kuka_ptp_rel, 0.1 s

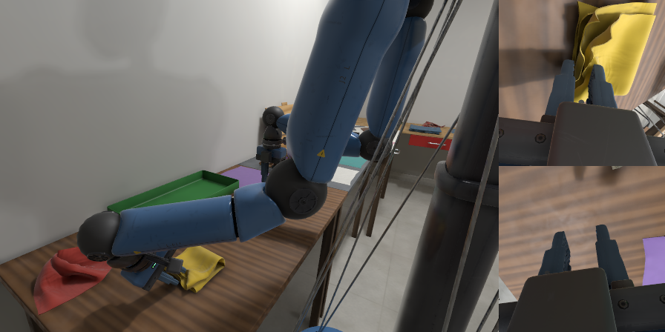R joints -11 -4 110 0 -106 -80, 399 -156 112, -1 0 -100, 100 0 -1, 30. L joints 36 6 75 31 -104 -37, 386 302 29, 0 -62 -78, -4 -78 62, 18. Torso joints 765. Base. Camera -2 626 456, 50 -80 -32, -84 -54 4

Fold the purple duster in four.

L: PTP_REL {A1 0.28, A2 0.08, A3 0.27, A4 -0.53, A5 -0.06, A6 -0.18}
